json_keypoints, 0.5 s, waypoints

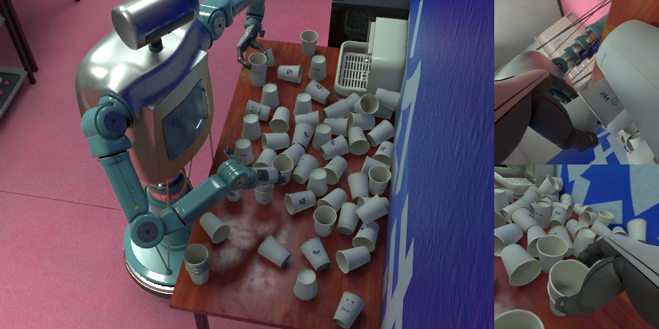R 391 32 103, -28 32 -91, 77 63 -1, 57, tips 16 10 124, 21 82 125, 4 82 125. L 89 495 102, 86 -47 -21, 50 86 11, 57, tips 16 -11 124, 21 -83 125, 4 -83 126. Base. Camera 977 -943 1614, -34 52 -78, 85 52 -3
{"right": {"points": [424.1, -5.9, 211.8, 361.2, 7.7, 103.5, 420.6, 56.4, 102.3], "thumb": [15.6, 10.4, 124.3], "index": [21.2, 82.5, 125.3], "middle": [4.3, 82.1, 125.0]}, "left": {"points": [-13.9, 551.2, 127.2, 108.3, 528.1, 106.4, 70.0, 461.7, 98.2], "thumb": [15.6, -11.0, 124.5], "index": [21.0, -83.3, 125.5], "middle": [4.4, -82.9, 125.8]}, "base": [0.0, 0.0, 0.000]}

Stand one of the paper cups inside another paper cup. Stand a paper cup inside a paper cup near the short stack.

{"right": {"points": [424.0, -5.9, 211.9, 360.5, 7.2, 103.5, 421.3, 57.0, 102.4], "thumb": [15.6, 8.9, 124.3], "index": [21.2, 84.0, 125.3], "middle": [4.3, 82.6, 125.0]}, "left": {"points": [-13.7, 551.4, 127.4, 108.8, 529.1, 106.5, 69.7, 461.2, 98.0], "thumb": [15.6, -9.5, 124.5], "index": [21.0, -84.6, 125.5], "middle": [4.4, -84.4, 125.8]}, "base": [0.3, -0.3, -0.001]}
